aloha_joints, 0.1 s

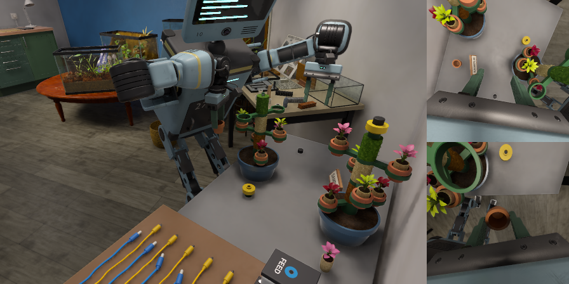R joints 145 36 -89 140 112 -85 -106, 300 -116 951, 1 0 -100, 49 -87 0, 48. L joints 145 39 -90 99 -69 85 -4, 524 137 1044, 12 -26 -96, -91 -42 0, 58. Torso joints 332. Base. Camera 1002 -637 1373, -71 50 -50, 59 81 -2
[2.531, 0.687, -1.566, 1.719, -1.200, 1.486, -0.061, 0.52, 2.524, 0.624, -1.558, 2.443, 1.953, -1.482, -1.850, 0.43, 0.332, 0.000, 0.000, 0.000]

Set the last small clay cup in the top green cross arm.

[2.472, 0.712, -1.600, 1.647, -1.264, 1.444, -0.126, 0.62, 2.618, 0.563, -1.485, 2.327, 2.102, -1.532, -1.884, 0.42, 0.331, 0.000, 0.000, 0.000]
